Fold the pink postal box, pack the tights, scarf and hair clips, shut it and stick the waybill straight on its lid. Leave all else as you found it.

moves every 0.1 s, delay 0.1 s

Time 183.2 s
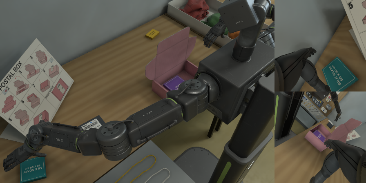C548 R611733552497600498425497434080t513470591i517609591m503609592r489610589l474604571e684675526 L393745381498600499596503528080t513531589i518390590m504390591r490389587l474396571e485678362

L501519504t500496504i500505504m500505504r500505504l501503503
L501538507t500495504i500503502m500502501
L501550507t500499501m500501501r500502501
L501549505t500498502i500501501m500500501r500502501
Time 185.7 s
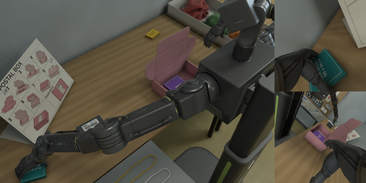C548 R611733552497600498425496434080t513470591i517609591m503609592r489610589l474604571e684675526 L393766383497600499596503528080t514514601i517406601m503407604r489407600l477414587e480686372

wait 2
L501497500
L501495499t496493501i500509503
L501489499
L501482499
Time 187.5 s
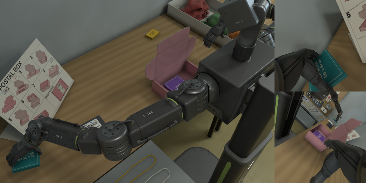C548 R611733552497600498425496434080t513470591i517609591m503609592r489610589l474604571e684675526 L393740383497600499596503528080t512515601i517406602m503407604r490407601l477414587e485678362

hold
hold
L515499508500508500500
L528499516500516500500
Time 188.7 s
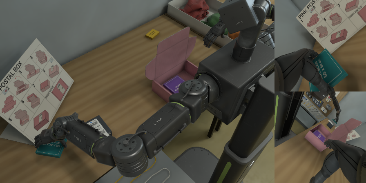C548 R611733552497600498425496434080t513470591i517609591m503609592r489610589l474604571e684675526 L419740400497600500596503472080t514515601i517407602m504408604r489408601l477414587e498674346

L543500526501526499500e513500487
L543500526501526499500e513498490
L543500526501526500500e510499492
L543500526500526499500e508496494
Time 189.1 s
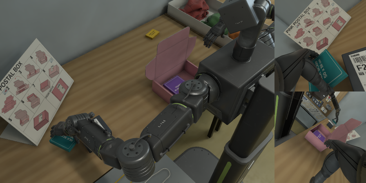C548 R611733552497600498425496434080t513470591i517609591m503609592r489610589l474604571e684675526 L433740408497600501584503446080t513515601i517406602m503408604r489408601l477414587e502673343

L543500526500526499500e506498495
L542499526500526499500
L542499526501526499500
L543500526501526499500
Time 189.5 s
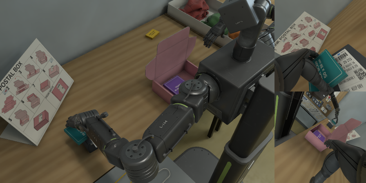C548 R611733552497600498425496434080t513470591i517609591m503609592r489610589l474604571e684675526 L446741417498600501565503424080t513515601i517406602m503408604r489408601l477414587e503673342

L543500526501526499500
L543500526501527500500i500506502r501507502
L542500526500527500500
L542499526500526500500
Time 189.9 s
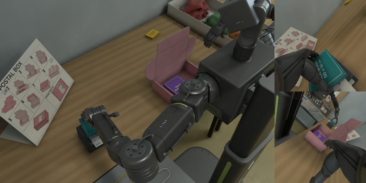C548 R611733552497600498425496434080t513470591i517609591m503609592r489610589l474604571e684675526 L460741426498600502540503409080t513515601i517406602m503408604r490408601l477414587e503672342

L542499526500526499500
L543500526501526499500
L543500526501526499500
L542500525501526499500
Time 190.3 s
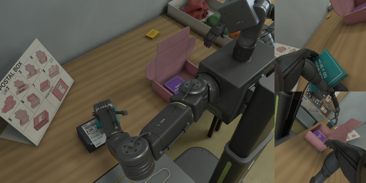C548 R611733552497600498425496434080t513470591i517609591m503609592r489610589l474604571e684675526 L473741434499600503513503401080t513515601i517406602m503408604r490408601l477414587e499673345

L542499526500526500500
L542500525500526500500
L542500525500526500500
L542500525500526499500
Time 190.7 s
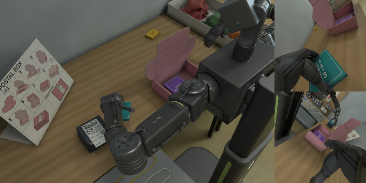C548 R611733552497600498425496434080t513470591i517609591m503609592r489610589l474604571e684675526 L486741443500600502484502401080t513515601i517406602m503408604r490408601l477414587e494674350

L542499526500526499500
L542499526500525499500
L542499525501525500500
L542500525501525500500
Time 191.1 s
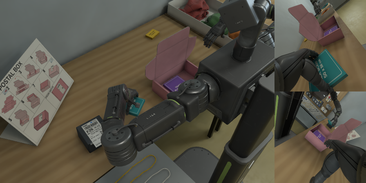C548 R611733552497600498425496434080t513470591i517609591m503609592r489610589l474604571e684675526 L500741451501600502456502410080t513515601i517406602m503408604r490408601l477414587e486678359

L544500526500526500500e475510543
L546500529500525500500
L550499534500523500500
L554499539500519500500
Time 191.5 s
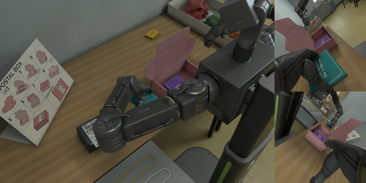C548 R611733552497600498425497434080t513470591i517609591m503609592r489610589l474604571e684675526 L514741461501600502433502426080t513515601i517406602m503408604r490408601l477414587e478681375

L557499542500514499500
L559499544501509499500
L559499545e496512581
L558499546e502510581
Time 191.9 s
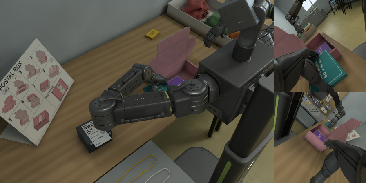C548 R611733552497600498425497434080t513470591i517609591m503609592r489610589l474604571e684675526 L532741475502600501424502435080t513515601i517406602m503408604r490408601l477414587e474686400

L557499547
L557499547
L557499547
L555499544
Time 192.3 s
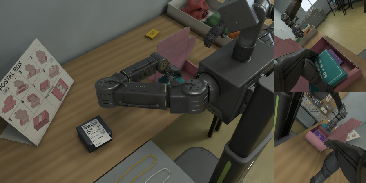C548 R612733552497600498425496434080t513470591i517609591m503609592r489610589l474604571e684675526 L551741491502600501423502436080t513515601i517406602m503408604r490408601l477414587e478689426

L540499531
L522499517
hold
hold
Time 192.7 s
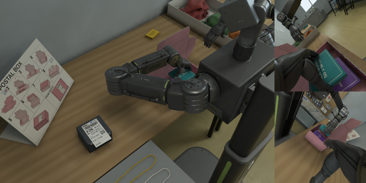C548 R612733552497600497425496434080t513470591i517609591m503609592r489610589l474604571e685675526 L561741499502600501424502436080t513515601i517406602m503408604r490408601l477414587e483692438

L500499499
hold
L501508500
L501525502
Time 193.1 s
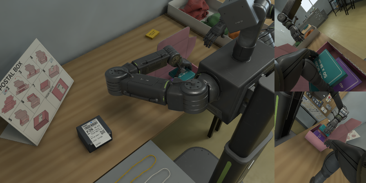C548 R612733552497600497425496434080t513470591i517609591m503609592r489610589l474604571e685675526 L561742499502600502424503435080t513515601i517406602m503408604r490408601l477414587e483692438

L501540503500501500500
L501547502
L501544500e508522500
L501535499e506517499
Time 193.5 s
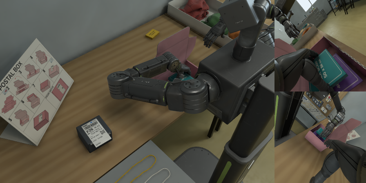C548 R612733552497600497425496434080t513470591i517609591m503609592r489610589l474604571e684675526 L561755500503600501423503436080t513515601i517406602m503408604r490408601l477414587e486700438

L500524498e504511499
hold
hold
hold
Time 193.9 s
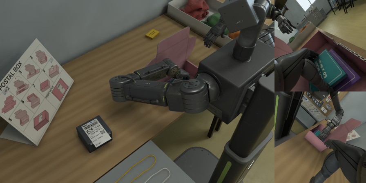C548 R612733552497600498425496434080t513470591i517609591m503609592r489610589l474604571e685675526 L561761500502600502423503436080t513515601i517406602m503408604r490408601l477414587e487703438

hold
Lt498493501i500505502m500508502r500508502
hold
hold
L499500498
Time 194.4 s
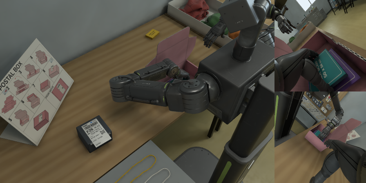C548 R612733552497600497425496434080t513470591i517609591m503609592r489610589l474604571e684675526 L561761500502600502423503436080t513515601i517406602m503408604r489408601l477414587e487703438

hold
hold
Lt496494501r500507502
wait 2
R491506510501507498500 Lt499496502i500502501m500503501r500503501
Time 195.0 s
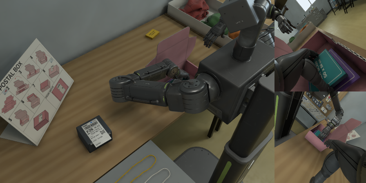C548 R612733552497600497425496434080t513470591i517609591m503609592r489610589l474604571e684675526 L561762500502600502423503436080t513515600i517406602m503408604r489409601l477414587e487703437

R481512522501515496500 Lt501500500i500499500m500499500r501500500
R473517532501521494500 Lt500500499i500499499m500499499r500499499l500499499
R469518535501523494500e475523520 L500497499t499501499i500499499m500499499r500498499l500498499
R467517535502524494500e473522519 L500481499t498502499i500499498m500498498r500498499l500497498
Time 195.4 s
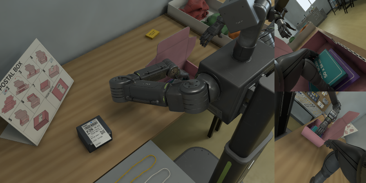C548 R606737559502600498416500446080t513470591i517609591m503609592r489610589l474604571e679682530 L561762500502600502423503436080t514517599i517404601m503407604r489407601l477414587e487703438

R466516534502524494500 L500462499t499502499i500496497m500497498r500497498l500497498
R464515533502524495500 L500448499t503508494i500489492m500490493r500493495l500491493
R462513532502525496500 L497445496t500506496i501489493r500493495
R460512531502525497500 L482459483t498504497i501492494r500492495
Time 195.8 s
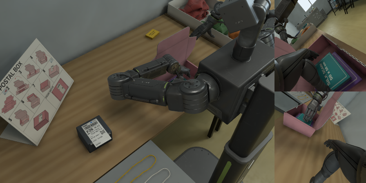C548 R595743571508600497405506470080t513470591i517609591m503609592r490610589l474604571e669689536 L561750500502600502423503436080t514522597i517400599m503400599r489402597l477408583e484696438

R458511530502525497500 L465477469t498502499i501495495
R455509528502525498500 L451491458i500496496l499497497e473483439
R453507527503525498500 L445497453l499497497e476483430
R451505526503525499500 L442498454i500497497
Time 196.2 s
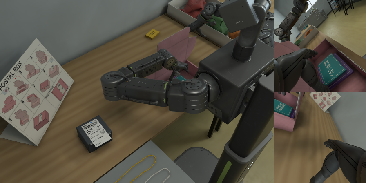C548 R582747581510599495401510498080t513470591i517609591m503609592r490610589l474604571e657694541 L550742491502600502423503436080t512525595i517396597m503396596r489396594l476403579e476689422

R450503526503525500500 L441497455
R448501524504525502500 L439496458l500497497
R446498523504525503500 L437494460
R443494521505525504500 L436492462
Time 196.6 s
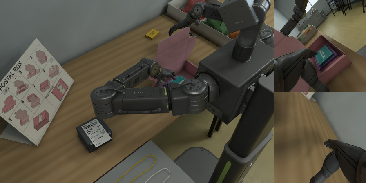C548 R566749589509599494404510525080t513470591i517609591m503609592r490610589l474604571e643697544 L531741477502600502423503436080t512525595i517396597m503396596r489396593l476402578e474685397

R442492519505525505500e449498506 L435491464l499497497
R440489517506524505500e448498502 L434490466
R443487515506523506500e448496501 L433489467
R458489510505516505500 L433489467
